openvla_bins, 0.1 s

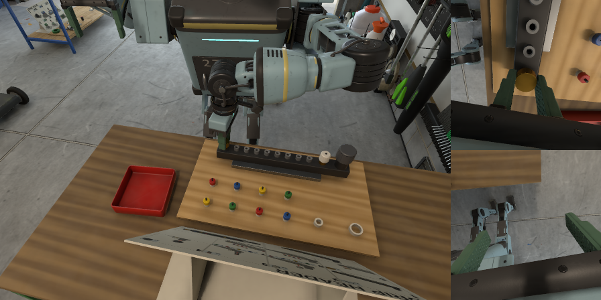R -342 -321 709, 1 67 74, -100 -4 5, 110. L -3 -25 762, 0 67 74, -32 70 -64, 28. Base. Camera 629, -1 -67 -74

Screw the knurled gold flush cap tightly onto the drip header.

128 128 128 128 128 128 255 128 129 129 128 128 128 0 128 128 128
